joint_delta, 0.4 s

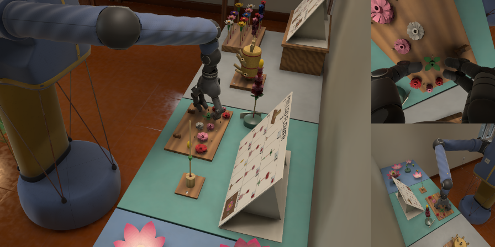R joints 101 10 -113 91 -68 10 23, 769 80 35, 0 0 -100, -85 53 0, 45, tips 0 -35 159, 15 33 160, -15 33 160. Torso joints 568. Camera 1182 -1127 981, -31 72 -62, 92 40 1

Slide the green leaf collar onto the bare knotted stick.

R493498497495504494498500i500500500m500500500
